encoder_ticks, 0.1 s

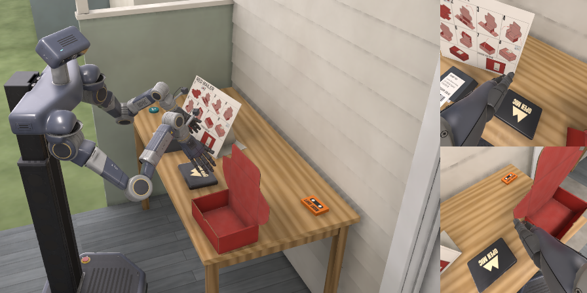R joints 3 56 -50 87 34 -96 107, 524 72 986, -5 66 -75, 72 -50 -48, 29, tips 55 104 74, 27 143 97, 4 153 102, -18 145 97, -40 121 88. L joints 62 47 -64 115 38 -97 109, 495 234 987, 36 -60 -71, -38 -79 48, 30, tips 56 -104 74, 27 -144 97, 4 -153 102, -18 -145 97, -40 -122 85. Torso joints 590. Base. Camera 599 -1661 2085, 1 85 -52, 100 -1 0
2085,2681,1480,3034,2433,958,3261,29,55,104,74,27,143,97,4,153,102,-18,145,97,-40,121,88,2748,2585,1318,3355,2485,940,3292,30,56,-104,74,27,-144,97,4,-153,102,-18,-145,97,-40,-122,85,590,0,0,2048

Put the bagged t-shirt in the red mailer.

2020,2658,1505,2935,2432,1018,3347,29,55,104,74,26,143,98,4,154,102,-18,145,97,-40,123,85,2742,2528,1322,3305,2461,937,3381,30,56,-104,74,27,-144,97,4,-153,102,-18,-145,97,-40,-122,86,591,0,0,2048
